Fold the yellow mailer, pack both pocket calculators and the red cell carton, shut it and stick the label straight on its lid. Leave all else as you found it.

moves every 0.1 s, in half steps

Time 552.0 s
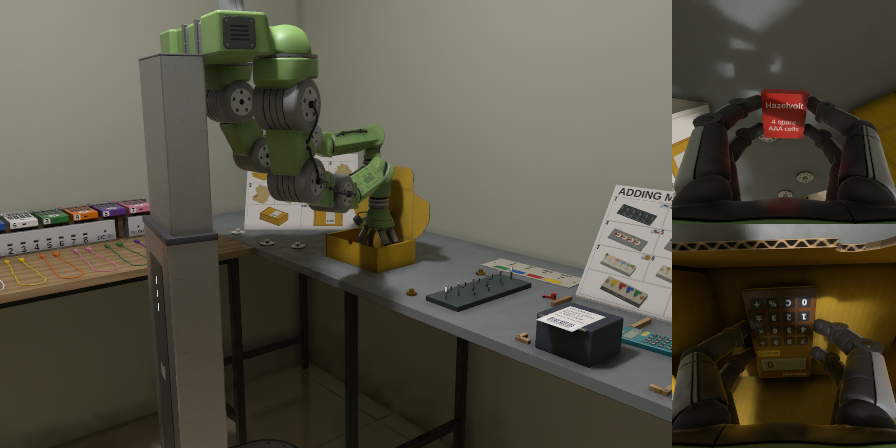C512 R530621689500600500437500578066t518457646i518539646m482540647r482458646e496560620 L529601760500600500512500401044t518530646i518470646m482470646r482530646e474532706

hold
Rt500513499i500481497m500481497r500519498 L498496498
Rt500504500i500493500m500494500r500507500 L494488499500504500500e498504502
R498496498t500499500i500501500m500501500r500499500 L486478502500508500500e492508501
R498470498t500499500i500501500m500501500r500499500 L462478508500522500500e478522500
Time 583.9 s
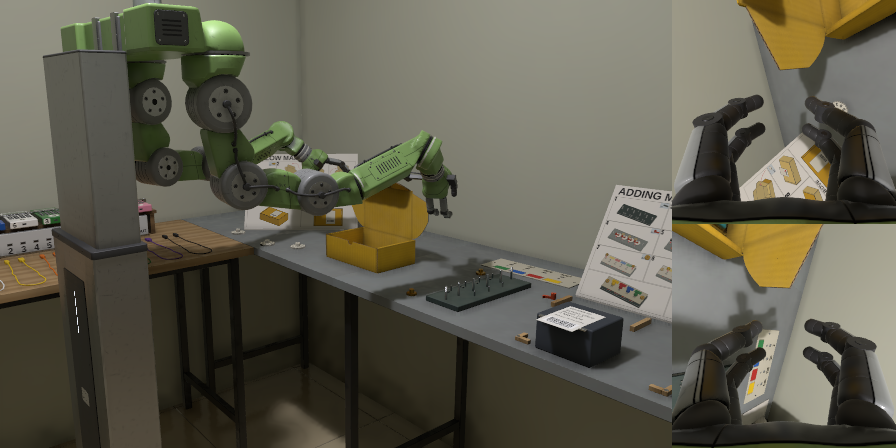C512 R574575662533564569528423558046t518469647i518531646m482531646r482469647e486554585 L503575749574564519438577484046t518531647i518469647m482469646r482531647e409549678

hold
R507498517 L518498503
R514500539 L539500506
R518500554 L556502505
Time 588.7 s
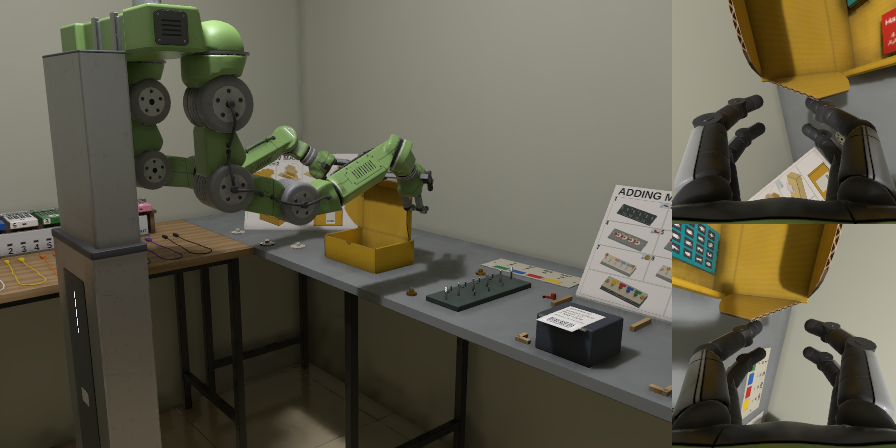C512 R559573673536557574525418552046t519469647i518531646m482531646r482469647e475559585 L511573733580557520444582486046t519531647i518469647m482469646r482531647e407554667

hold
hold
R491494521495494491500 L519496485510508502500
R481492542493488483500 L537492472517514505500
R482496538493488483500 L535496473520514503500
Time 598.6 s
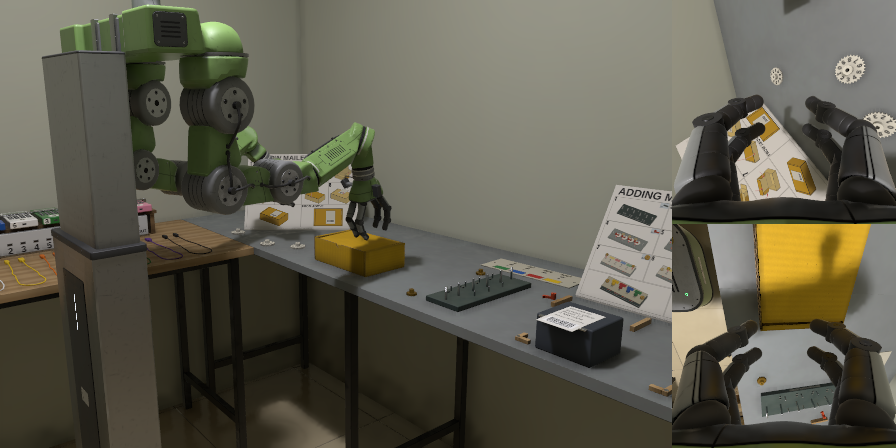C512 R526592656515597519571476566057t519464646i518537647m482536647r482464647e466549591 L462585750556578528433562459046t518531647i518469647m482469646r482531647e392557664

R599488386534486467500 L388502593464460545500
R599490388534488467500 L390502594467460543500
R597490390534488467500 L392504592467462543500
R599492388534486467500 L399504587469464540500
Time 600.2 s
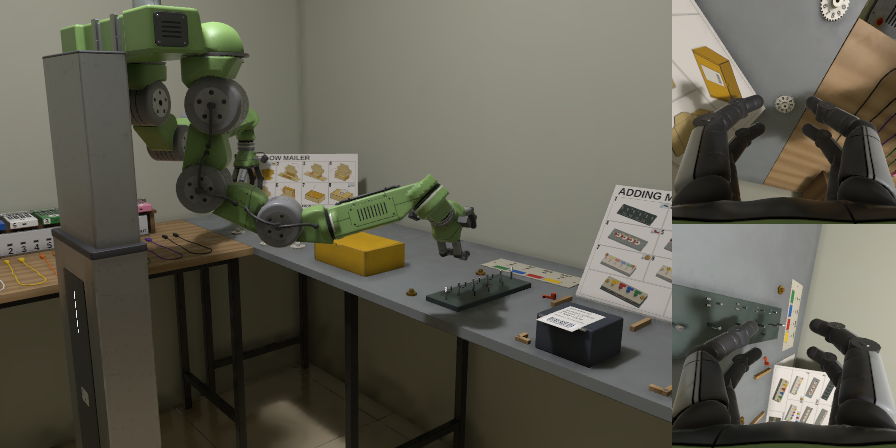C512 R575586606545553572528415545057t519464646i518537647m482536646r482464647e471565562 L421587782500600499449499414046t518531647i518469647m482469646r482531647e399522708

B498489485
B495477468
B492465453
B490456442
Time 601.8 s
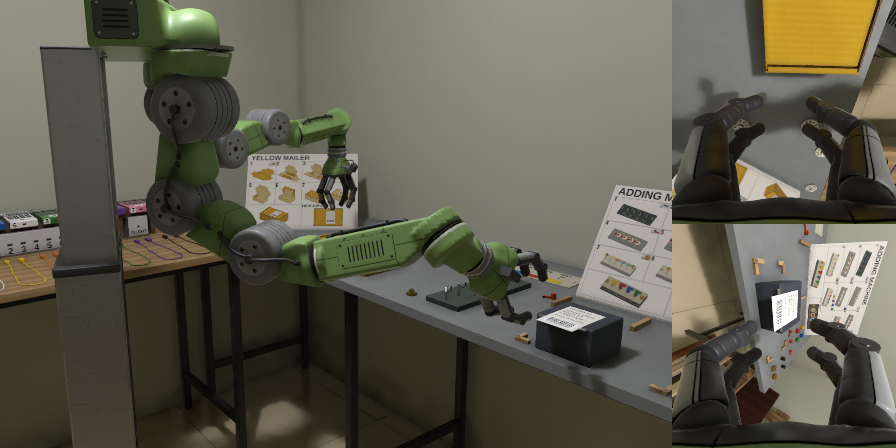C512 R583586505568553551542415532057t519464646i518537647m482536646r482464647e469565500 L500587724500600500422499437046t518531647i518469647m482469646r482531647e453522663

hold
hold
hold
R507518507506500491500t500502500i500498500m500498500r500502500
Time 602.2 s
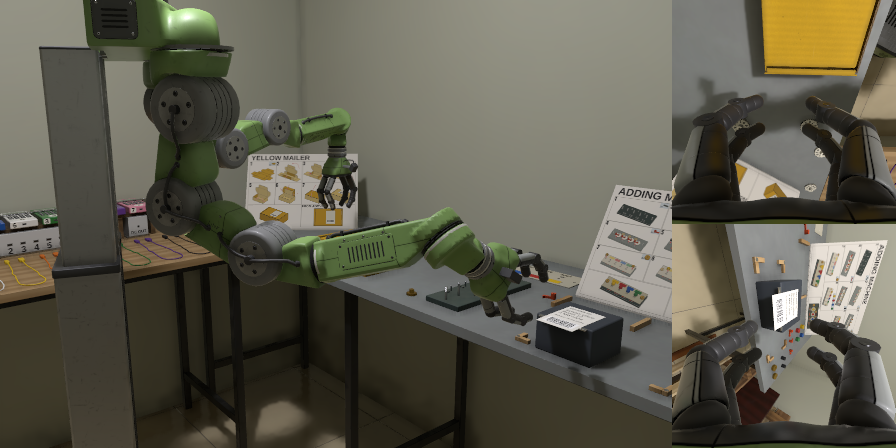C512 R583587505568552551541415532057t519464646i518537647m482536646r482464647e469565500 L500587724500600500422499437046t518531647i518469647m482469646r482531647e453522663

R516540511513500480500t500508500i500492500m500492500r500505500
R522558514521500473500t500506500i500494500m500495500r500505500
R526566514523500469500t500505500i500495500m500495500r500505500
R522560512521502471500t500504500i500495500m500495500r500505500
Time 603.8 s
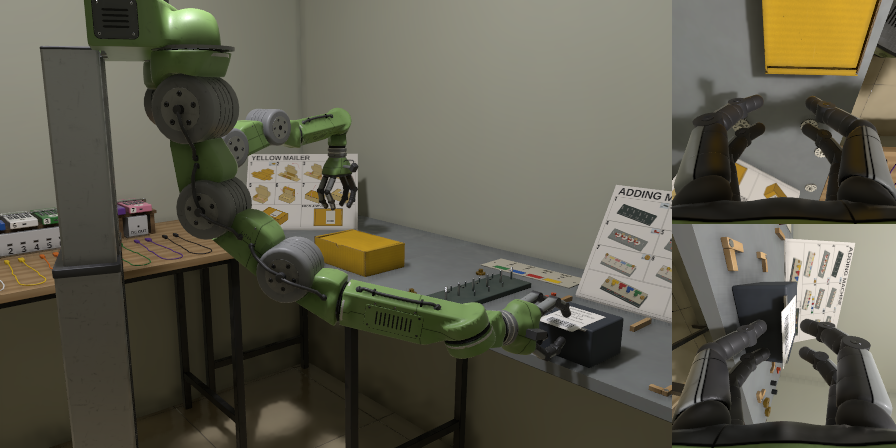C512 R602606519578521560516402513037t519474647i518526647m482526647r482474647e480573500 L500587724499600500422499437046t518531647i518469647m482469646r482531647e453522663

R511498510500500500500
hold
hold
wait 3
R499498496
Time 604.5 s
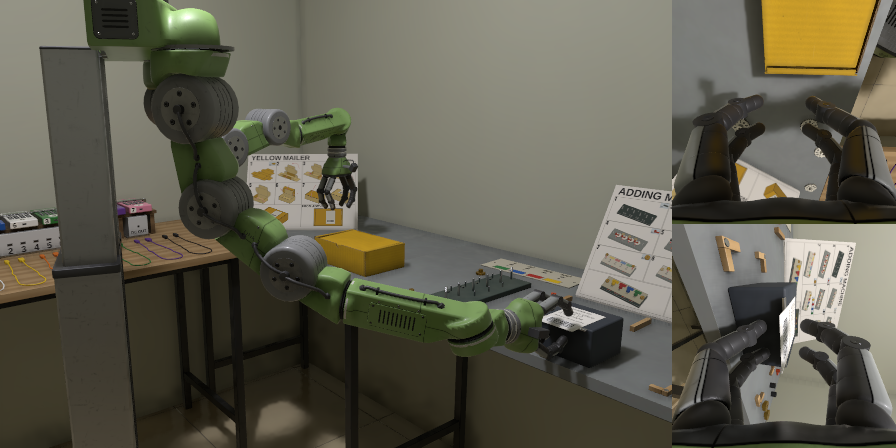C512 R603606520577521560516402513037t519474647i518526647m482526647r482474647e482572500 L500587724500600500422499437046t518531647i518469647m482469646r482531647e453523663

hold
hold
R498498498
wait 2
Rt500506500i500495500m500495500r500505500
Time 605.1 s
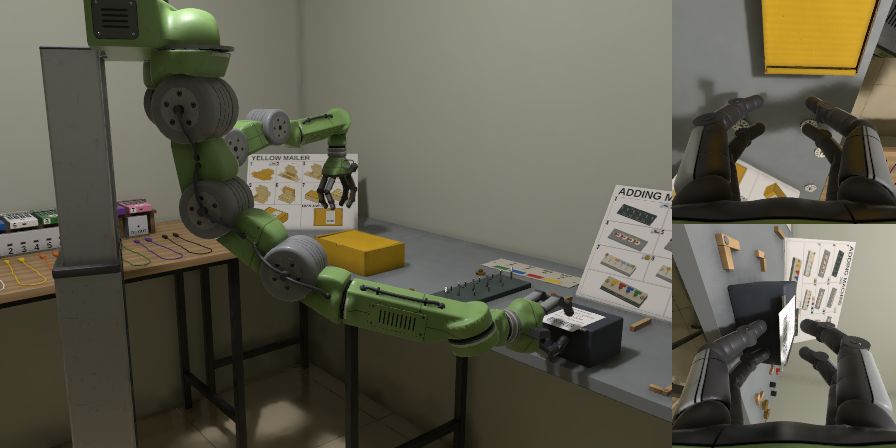C512 R603606519577521560516402513036t519474647i518526647m482526647r482474647e482572500 L500587724500600500422499437046t518531647i518469647m482469646r482531647e453523663

hold
Rt500506500i500495500m500495500r500505500
Rt500506500i500495500m500495500r500505500
Rt500506500i500495500m500495500r500505500
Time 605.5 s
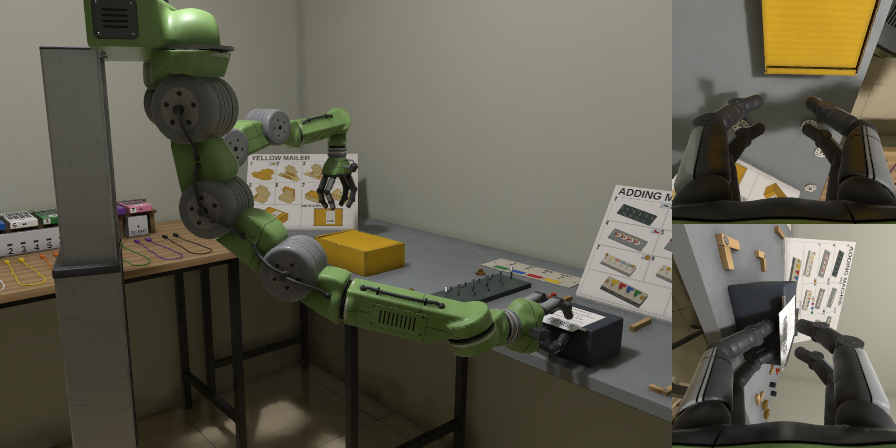C512 R603606519577521560516402513021t519483647i518519647m482519647r482481647e482572500 L500587724500600500422499437046t518531647i518469647m482469646r482531647e453522663

Rt500506500i500495500m500495500r500505500
Rt500506500i500495500m500495500r500505500
Rt500506500i500495500m500495500r500505500
Rt500506500i500494500m500495500r500505500
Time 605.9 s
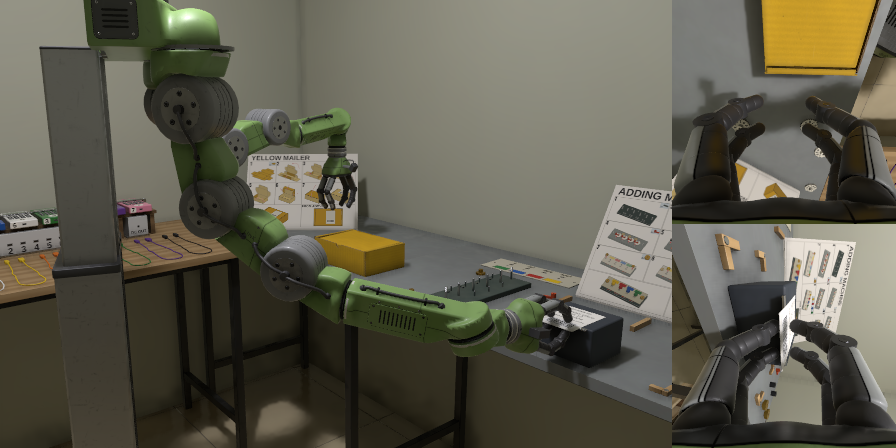C512 R603606519577521560516402513009t519489647i518514647m482514647r482486647e482572500 L500587724500600500422499437046t518531647i518469647m482469646r482531647e453522663

Rt500506500i500494500m500495500r500505500
Rt500505500i500494500m500495500r500505500
Ri500494500m500495500r500505500
Ri500499500m500495500r500506500
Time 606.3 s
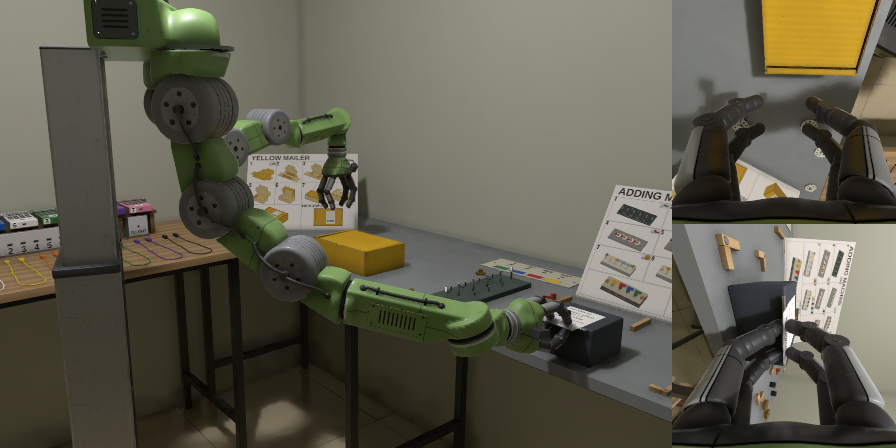C512 R603606519577521560516402513000t519494648i518508648m482508647r482492647e482572500 L500587724500600500422499437046t518531647i518469647m482469646r482531647e453522663

Rt500506497i500493496m500494497r500506497
Rt500515492i500481490m500483491r500517491
Rt500522487i500470482m500473483r500526483
Rt500523486i500469480m500471481r500527482
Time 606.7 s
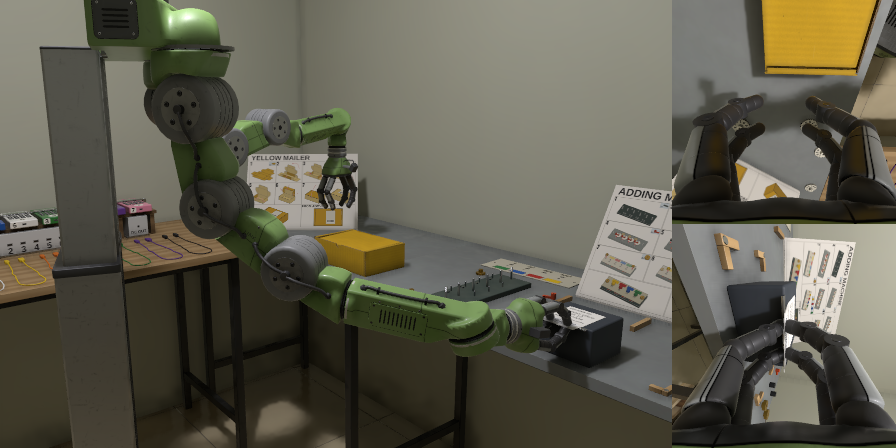C512 R603606519577521560516402513000t519497646i518507646m482506646r482496645e482572500 L500587724500600500422499437046t518531647i518469647m482469646r482531647e453522663

Rr500526483
hold
Rm500472482
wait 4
R494486497
R491464494
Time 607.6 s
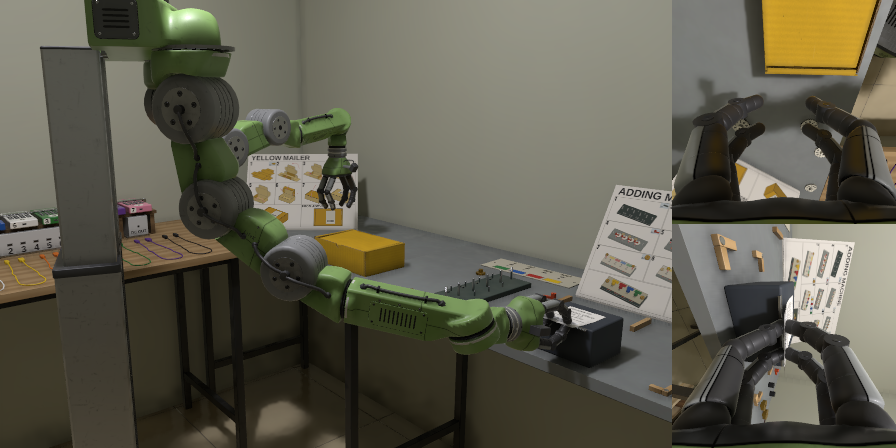C512 R603604519577521560516402513000t519497646i518507646m482506645r482496645e482572500 L500587724499600500422499437046t518531647i518469647m482469646r482531647e453523663

R484440489
R478422484
R478420484
R482432487
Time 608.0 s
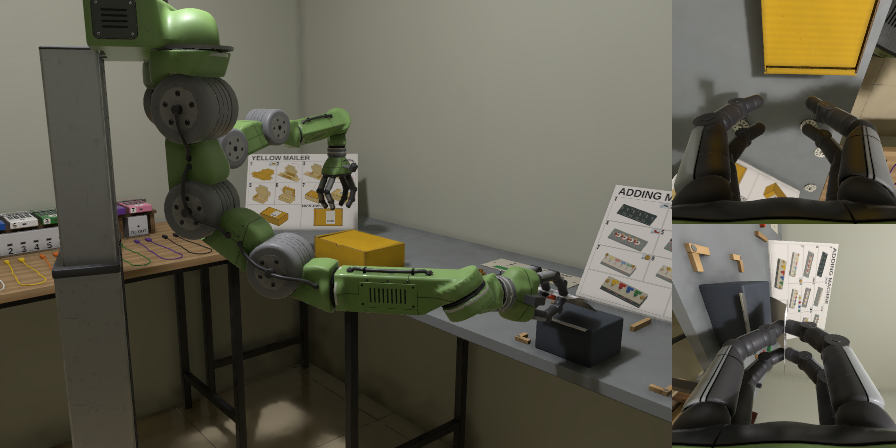C512 R599591517578521559516402513000t519497646i518507646m482506645r482496645e476571501 L500587724500600500422499437046t518531647i518469647m482469646r482531647e453522663

R487456490
R495480495
hold
hold
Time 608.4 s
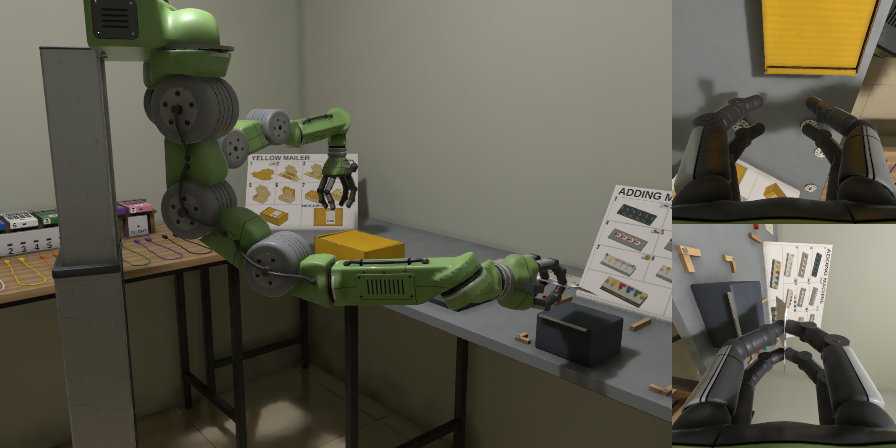C512 R598585515578521560517402513000t519497646i518507646m482506645r482496645e475570500 L500587724500600500422499437046t518531647i518469647m482469646r482531647e453522663

Ri500469481r500525485
R492498513 L504498488
R479498539500504502500 L515498470500504500500e509518483
R469500568499506504500 L530500450500506500500e512536474
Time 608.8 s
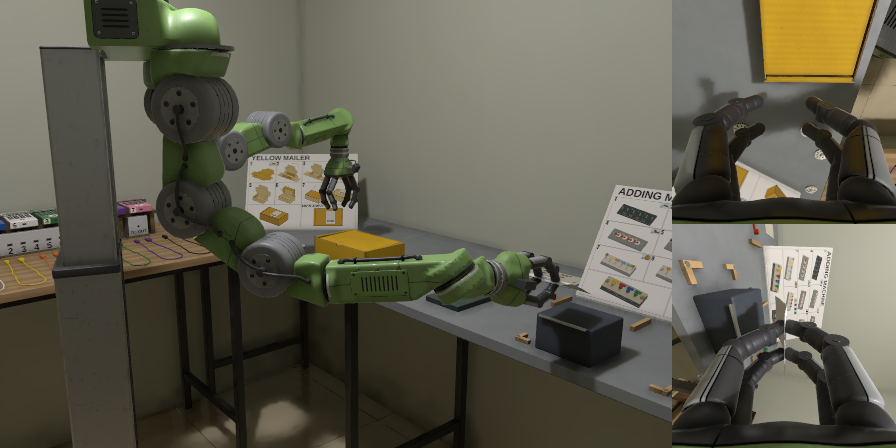C512 R595585521578522558518403513000t519497646i518507646m482506645r482496645e472571502 L503587720499600500421499439046t518531647i518469647m482469646r482531647e454524661

R461500593497508504500 L540500438500506500500e518544466
R460500611497508504500e466508525 L546500426500508500500e522538463
R463498618497508506500e474506520 L551498421500510500500e523522459
R461498615497510506500 L554500418500510500500
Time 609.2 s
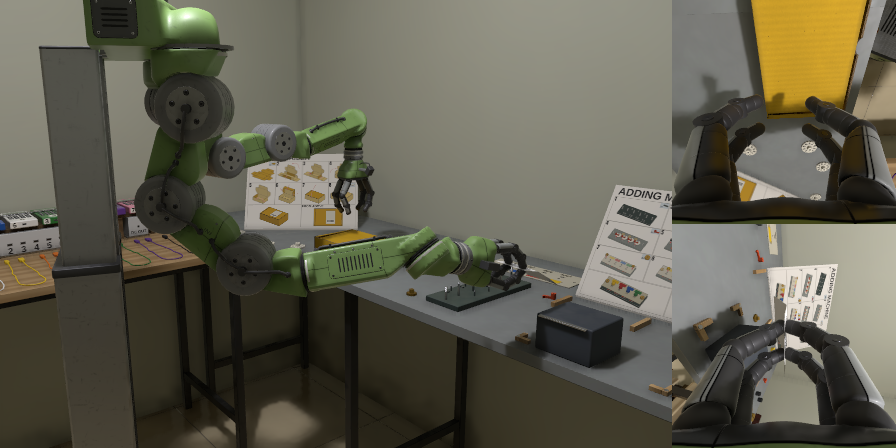C512 R588585542580526554522404515000t519497646i518507646m482506645r482496645e460573510 L512587707500600500418500443046t518531647i518469647m482469646r482531647e458532653

R454500612497510504500 L554500416498508500500
R448500597497508504500 L552500419498508500500
R443500576497506504500 L549498425500508500500
R438498555 L541500432500508500500
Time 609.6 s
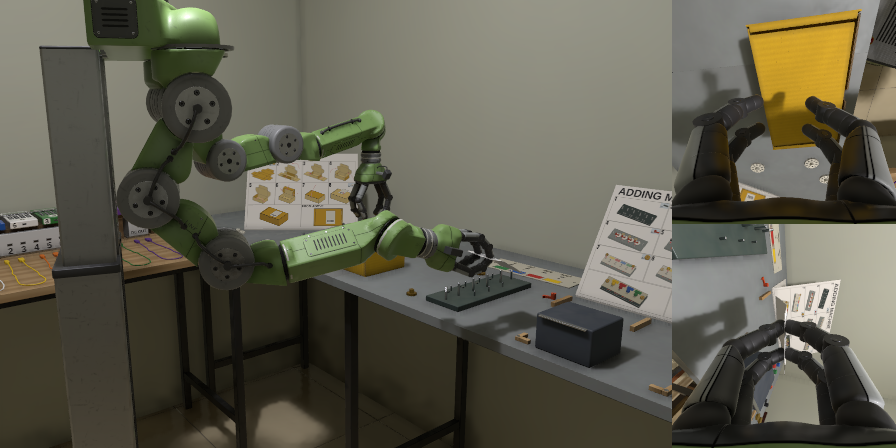C512 R575585564583530547526405515000t519497646i518507646m482506645r482496645e450572513 L526588688499600500414500449046t518531647i518469647m482469646r482531647e463532644

R437498538500502502500 L536498443500506500500
R452498523 L524498461498504500500
R476500510500500500500 L509498481
hold
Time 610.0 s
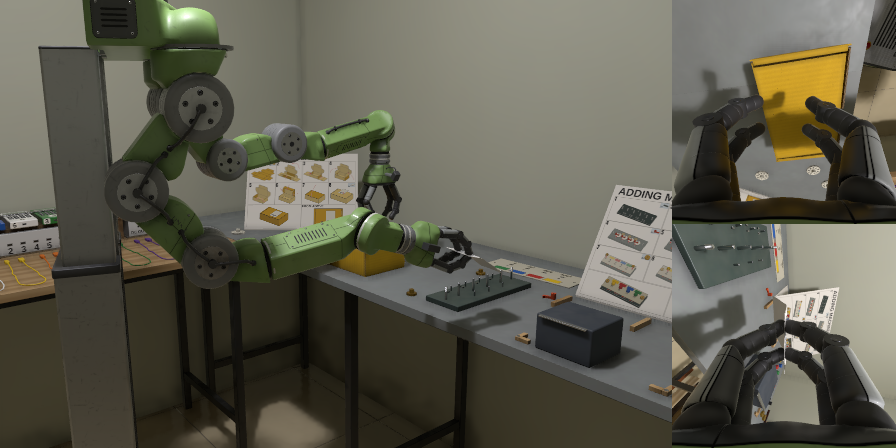C512 R567585568583531546527405515000t519497646i518507646m482506645r482496645e443570511 L530587682499600500413499451046t518531647i518469647m482469646r482531647e466531641

hold
hold
hold
B500501501
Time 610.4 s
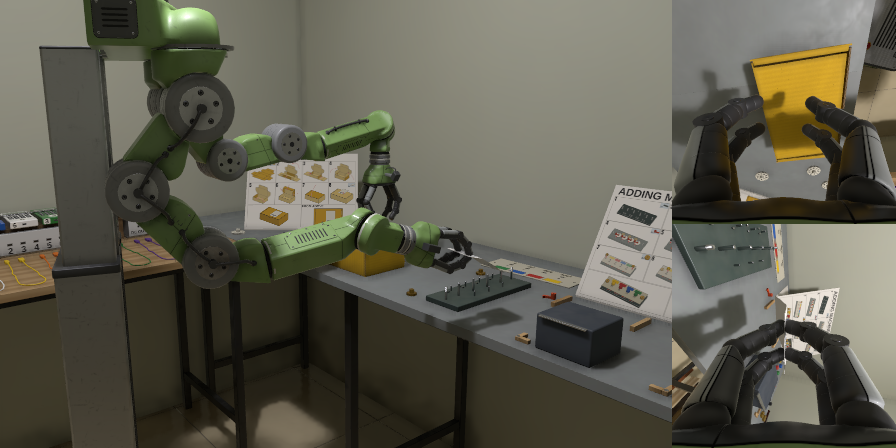C512 R567586568583531546527405515000t519497646i518507646m482506645r482496645e443570511 L530588682499600499413499451046t518531647i518469647m482469646r482531647e466531641

B501509510
B503523525
B505536539
B505543546
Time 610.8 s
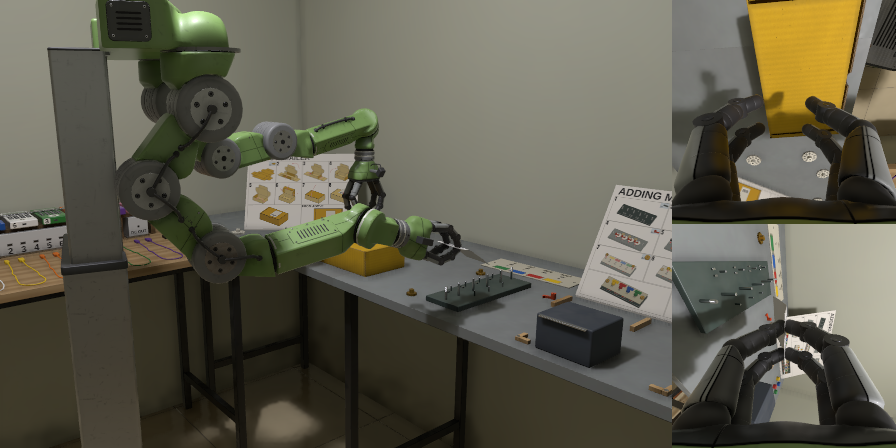C512 R563586591579531554526405517000t519497646i518507646m482506645r482496645e444570523 L517587702499600500417499444046t518531647i518469647m482469646r482531647e458531653

B505542546
B504534537
B502519521
Rt500523486i500469480m500472483r500524486
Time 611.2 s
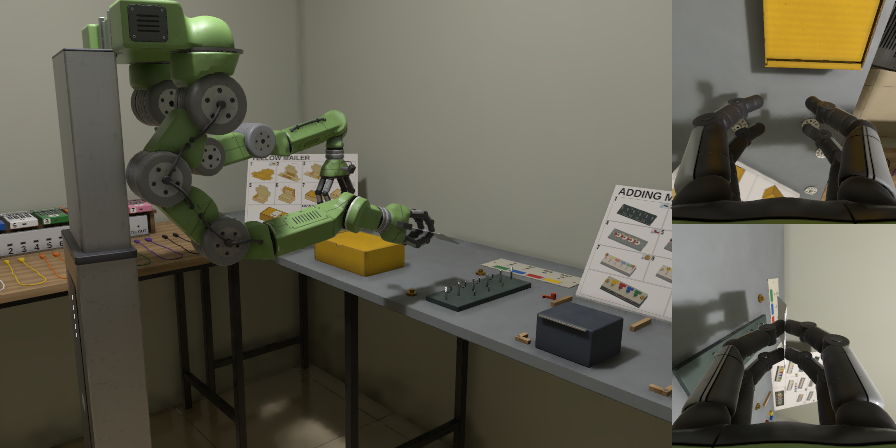C512 R554585621574531560524405520000t519497646i518507646m482506645r482496645e443570541 L498588726500600498423499437046t518531647i518469647m482469646r482531647e443531672

R505500479502500500500
hold
hold
L494506513
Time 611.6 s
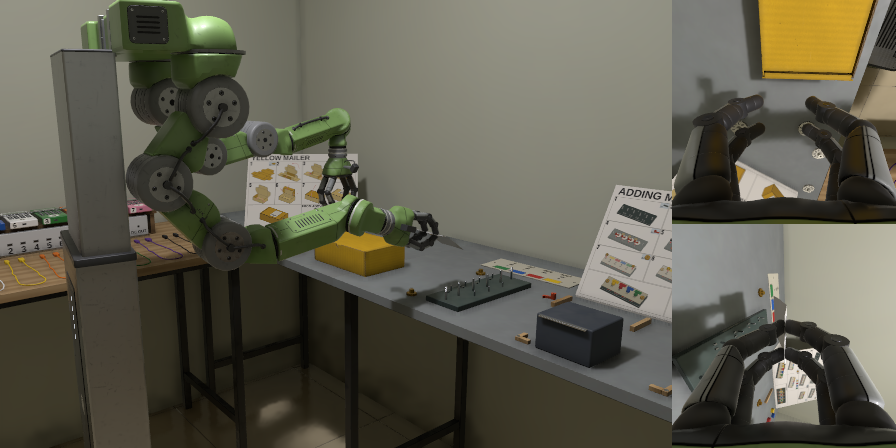C512 R556586616574531560524405519000t519497646i518507646m482506645r482496645e443570540 L500587722499600500422499437046t518531647i518469647m482469646r482531647e443531671

L494502509500500498500
hold
hold
hold
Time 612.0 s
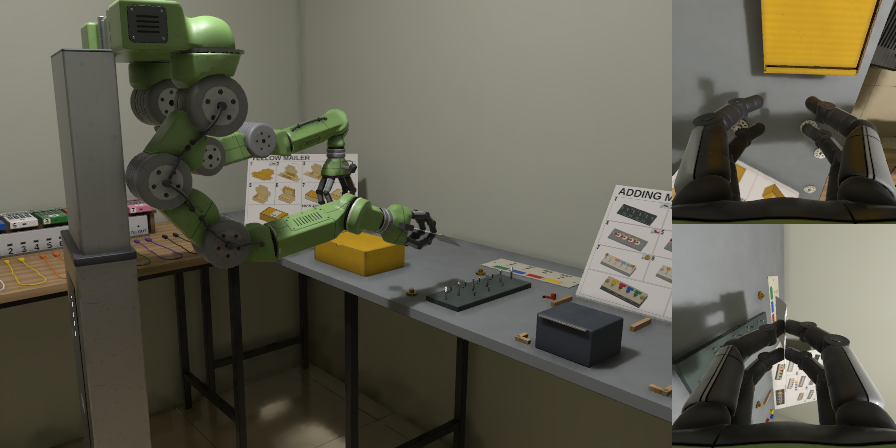C512 R555585618574531560524405520000t519497646i518507646m482506645r482496645e443570541 L500588724500600500422500437046t518531647i518469647m482469646r482531647e443532672

R496498499 L501496494i500501500r500499500
R480494525495500505500 L508496491t500495500i500505500m500505500r500495500
R457488554492500511500 L517496484e511506496
R432488580494500509500 L524494478t500495500i500505500m500505500r500495500e519506493
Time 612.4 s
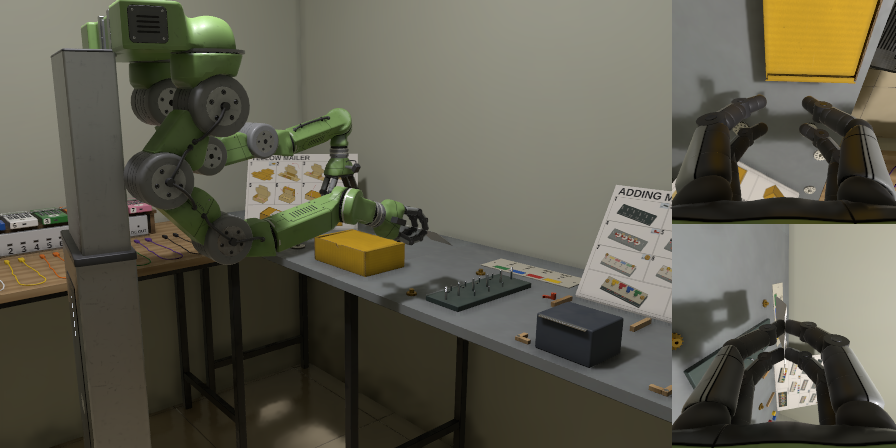C512 R549584625572537558528407523000t519497646i518507646m482506645r482496645e443568541 L503587721500600500422500437038t518527646i518473647m482473646r482527647e444532671

R415492600497500504500 L531490471t500495500i500505500m500505500r500495500e522496491
R405498612500500500500 L540486464t500495500i500505500m500505500r500495500
R402502616505500497500 L545488457t500495500i500505500m500505500r500495500
R402504616507500495500 L547486457t500495500i500505500m500505500r500495500
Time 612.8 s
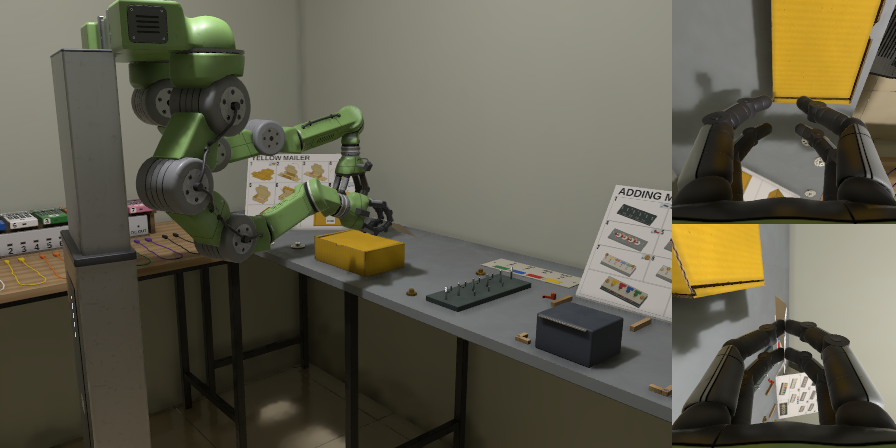C512 R528584649573535558527406522000t519497646i518507646m482506645r482496645e445569544 L512585714500600500422500437026t518520646i518479647m482479646r482521647e449530668

R403508614507498493500 L545488459t500495500i500505500m500505500r500495500
R410506607508498491500e505506531 L541488462t500495500i500505500m500505500r500495500e530492489
R419506598507500493500e503496531 L536490465t500495500i500505500m500505500r500495500e528500490
R438508581 L531490473t500495500i500505500m500505500r500495500
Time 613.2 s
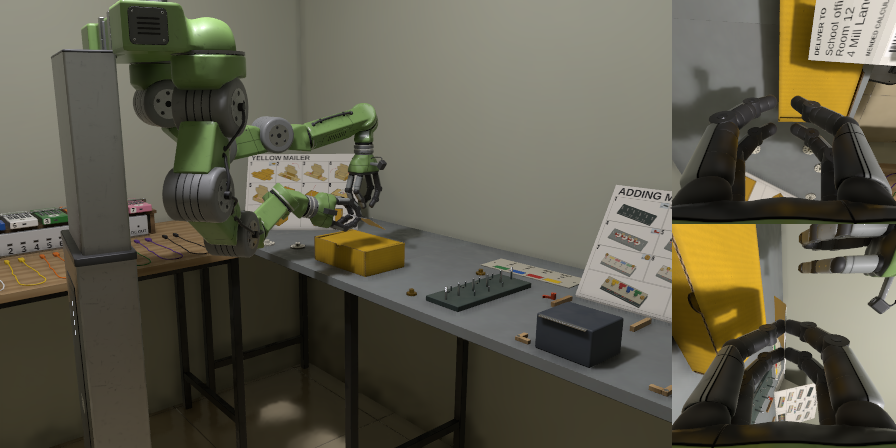C512 R511586669575529560522404518000t519497646i518507646m482506645r482496645e446571556 L520583707500600500422500437015t518515646i518484647m482484646r482516647e455528666

R460510560 L524490476t500495500i500506500m500505500r500495500
R488516539499498504500 L520492479t500495500i500506500m500505500r500495500
R506522523497498506500 L517494481t500495500i500506500m500505500r500495500
R511514510 L510494485t500495500i500506500m500505500r500495500
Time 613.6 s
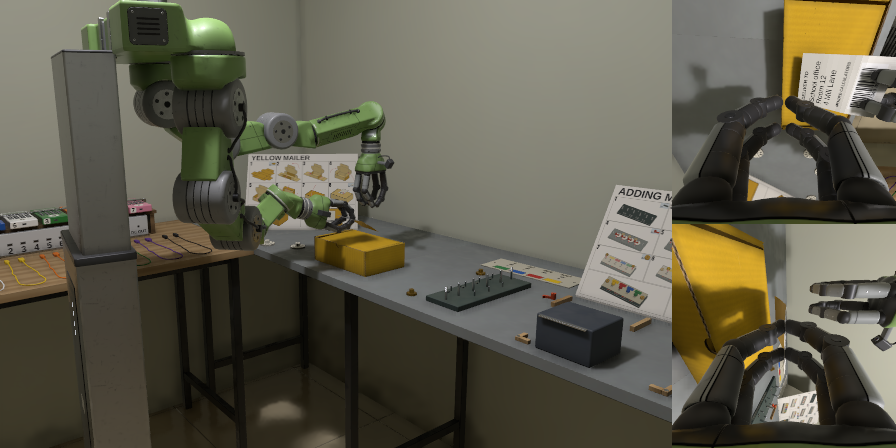C512 R507590680574531559524405519000t519497646i518507646m482506645r482496645e446570566 L526582703500600500422500437000t518507647i518492647m482490647r482509647e459525664

Lt500496500i500505500m500505500r500494500
Lt500499500i500502500m500503500r500497500
L496498497t500495498i500508497m500506498r500494497
Rt500523485r500523487 Lr500494497
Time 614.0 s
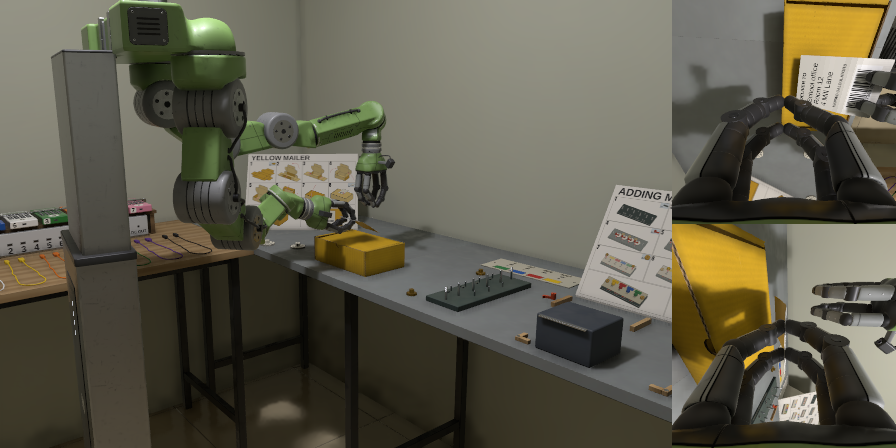C512 R507590680574531560524405519000t519497646i518507646m482506645r482496645e446570566 L526582703500600500422500437000t518506647i518494648m482493647r482506647e459525664

hold
hold
L498498500
R498498500
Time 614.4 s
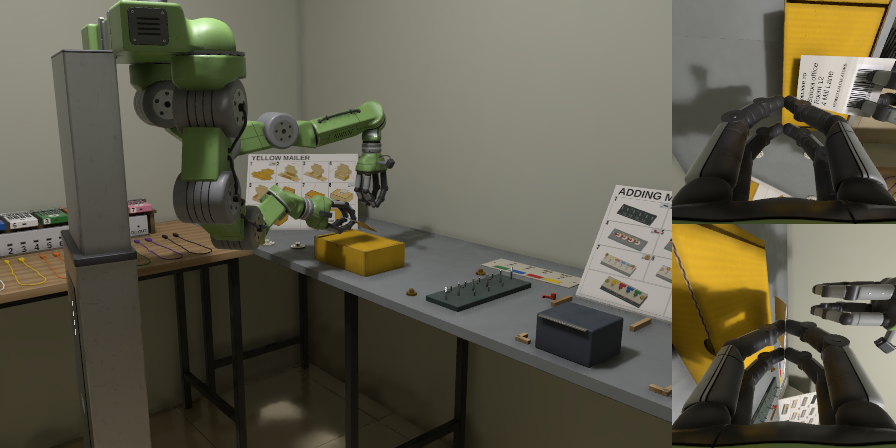C512 R508590680574531560524405519000t519497646i518507646m482506645r482495645e447570566 L526582703500600500422500437000t518506647i518494647m482493647r482506647e459525664

L496498497t500496498
hold
Li500506497
R498504498500500502500e502486502 L496508487
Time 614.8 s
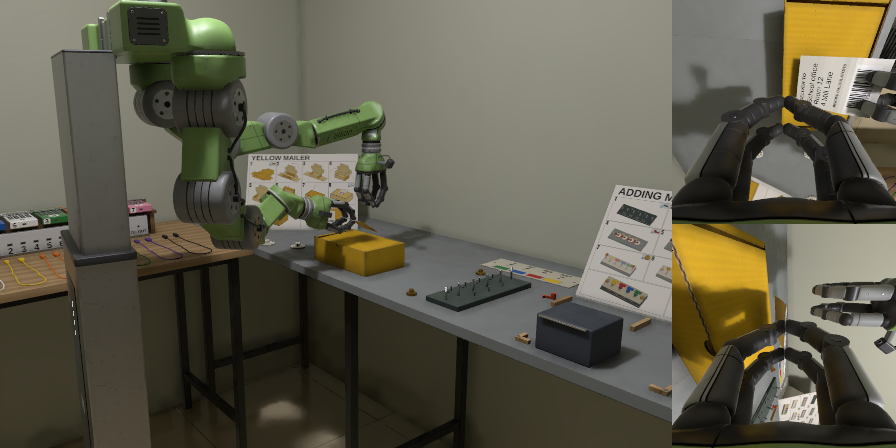C512 R507590680574531560525405519000t519497646i518507646m482506645r482495645e447570567 L526582703500600500422500437000t518506647i518494647m482493647r482506647e459525664

R496516497497500504500 L492524472t500497498
R496524497495500505500 L488540460r500496498
R494530497492500509500 L487552455m500504498
R496524497494500509500 L488548462
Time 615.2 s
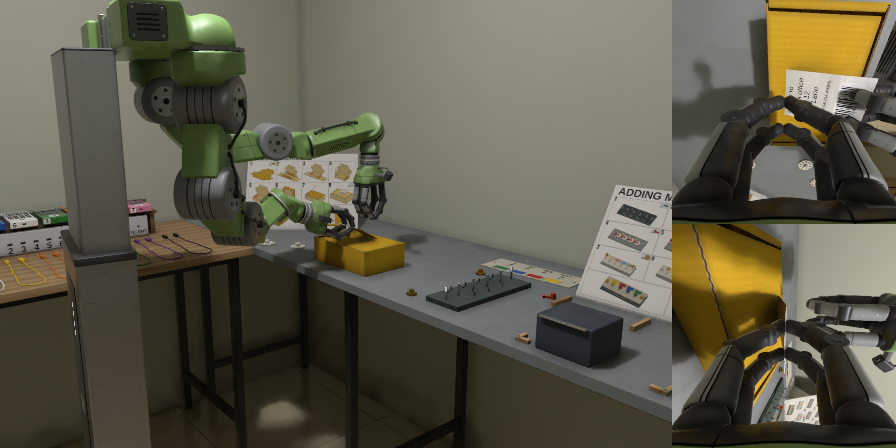C512 R507596680572537558529407523000t519497646i518507646m482506645r482495645e447568568 L524591695500600500422500437000t518506646i518494647m482493647r482506646e456532660

R498520498495500507500 L490542474
R500514498495500505500 L494536485i500505498m500504498
L497538491
L496536497
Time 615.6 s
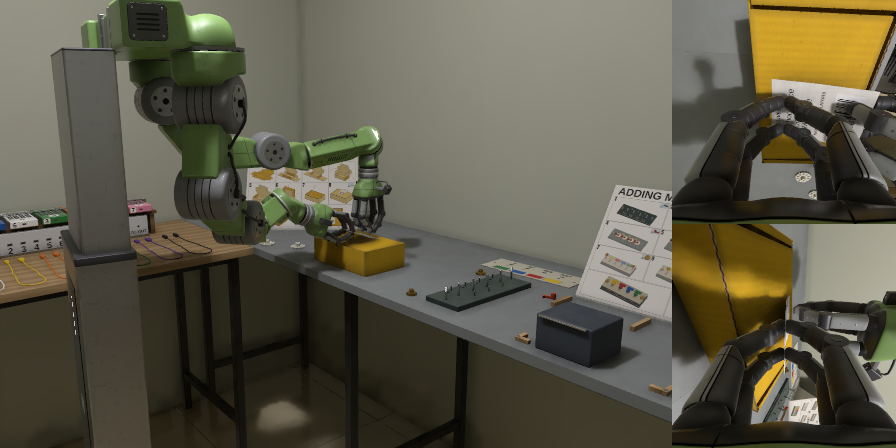C512 R507599680571541557532409525000t519497646i518507646m482506645r482495645e447567569 L523600693500600500422500437000t518506646i518494647m482493646r482506646e454538657

R498498498 L498530498t500497498
L498524498
L498520498i500504498
L496522497
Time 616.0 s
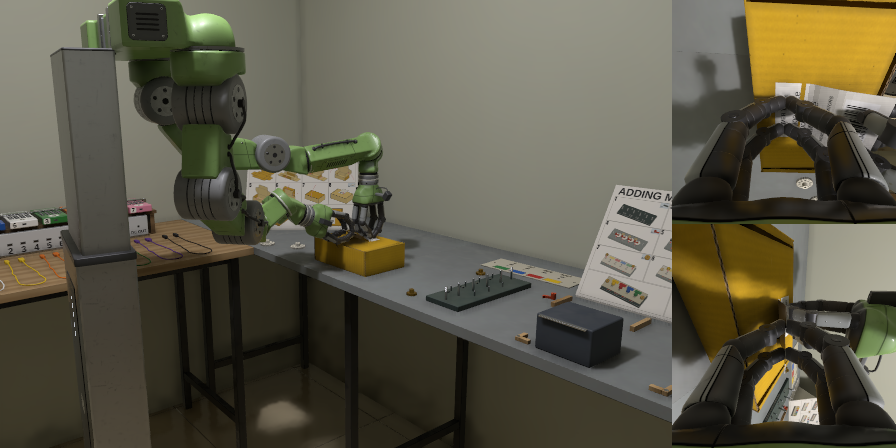C512 R507599680571541557532409526000t519497646i518507646m482506646r482496645e447567569 L523604693500600500422500437000t518507646i518495646m482494646r482507646e454540657

L496526497t500497499m500503499
L496528497t500489495i500514493m500514493r500484493
L496528497500500502500t500481490i500525485m500524486r500473485
Lt500477488i500529481m500529482r500470481
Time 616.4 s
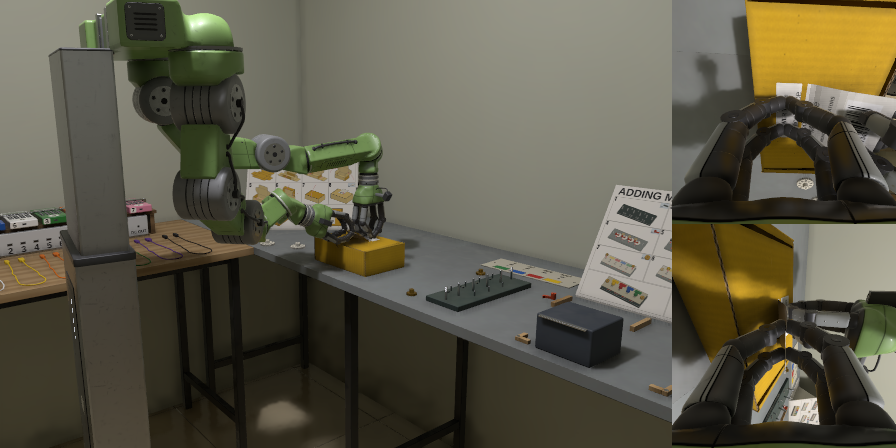C512 R507599680571541557532409526000t519497646i518507646m482506646r482496645e447567569 L524604693501600500422501437000t518506645i518496645m482495645r482505645e455540658

hold
hold
Rt500512493i500483491m500485492r500512494 Li500529481r500471482
Rt500499500i500499500m500499500r500501500 Lt500478488
Ri500501500m500501500r500499500 Lt500477488i500530481r500470482
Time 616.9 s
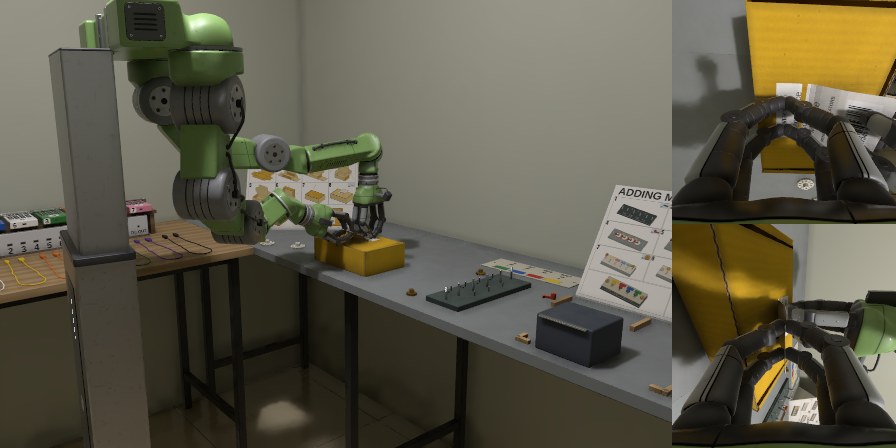C512 R507599680571541557532409526000t519495647i518508647m482507646r482494646e447567569 L524604693501600500422501437000t518506645i518496645m482495645r482505645e455540658

Rt500499500i500502500m500502500r500499500
Rt500499499i500502499m500502499r500498499
Rt500498499i500503499m500503499r500498499 Lm500529482
Rt500490499i500508500m500509500r500491499
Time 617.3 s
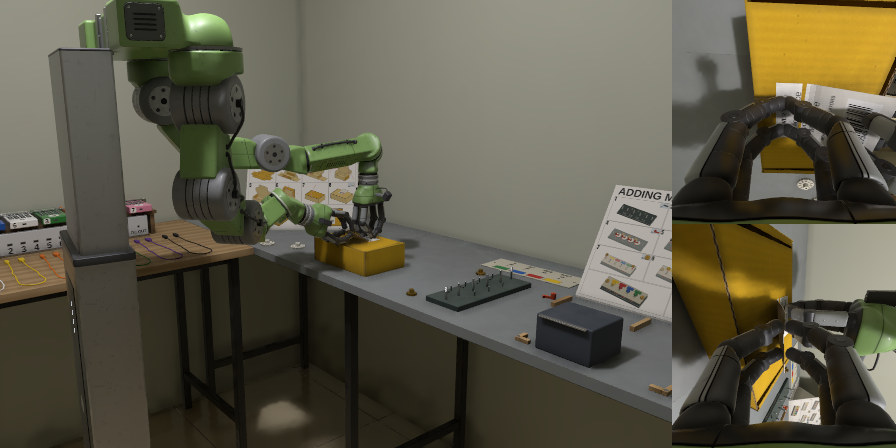C512 R507599680571541557532409525003t519491646i518510646m482510645r482491646e447567569 L524604693501600500422501437000t518505645i518496645m482495645r482505645e455540658

Rt500487499i500509501m500509501r500488500
Rt500488499i500506501r500488500
Rt499493500r500491501
Ri500499500m500500501r500496501
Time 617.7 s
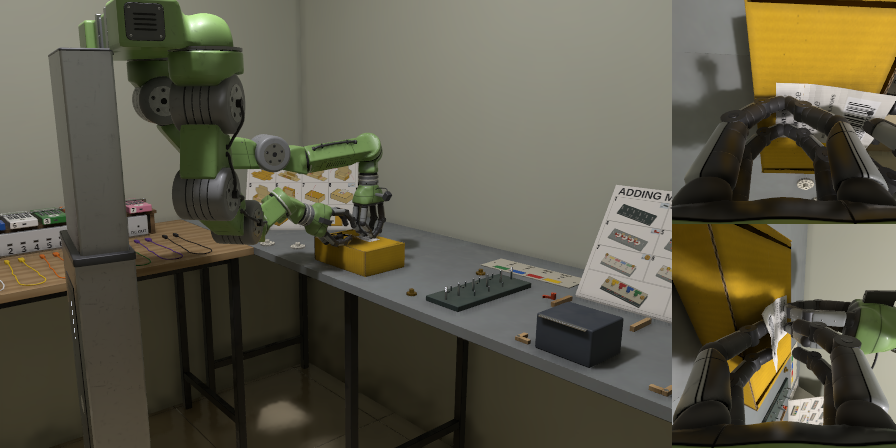C512 R507598680571540557532409525024t518477646i518517647m482517646r482480646e447567569 L524604693501600500422501437000t518505645i518496645m482495645r482505645e455540658

Rt500507498i500491497m500492497r500507498
Rt500516495i500481492m500481492r500519493
Rt500522491i500473486m500473486r500528487
Rt500514495i500483492m500483492r500520491
